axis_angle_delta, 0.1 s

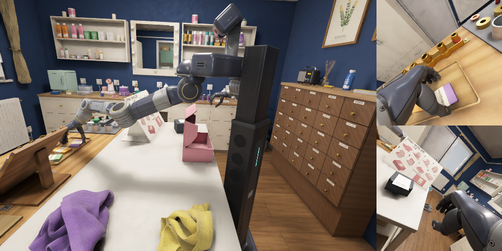R 389 -393 973, 32 27 -91, 69 58 42, 28, tips 15 26 124, 21 69 125, 4 68 125, -12 69 121, -28 71 109. L 634 551 827, 1 0 -100, -62 -79 -1, 78, tips 14 3 124, 22 -90 126, 4 -90 125, -13 -91 122, -27 -92 108. Base. Camera -453 747 1251, 67 -68 -32, -70 -71 5

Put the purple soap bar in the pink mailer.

right position: 0.1 0.1 0.0; rotation: -0.95 0.30 -0.04 0.1; gripper: 2.8; thumb: 0.0 0.0 0.0; index: 0.0 0.1 0.0; ring: 0.0 0.0 0.0
left position: 0.1 0.3 -0.1; rotation: 0.93 -0.34 0.16 0.8; gripper: 6.4; thumb: 0.2 -1.3 0.1; index: 0.0 0.0 0.0; middle: 0.0 0.0 0.0; ring: 0.0 0.0 0.0; little: 0.0 0.0 0.0
base: 0.0 0.0 0.0
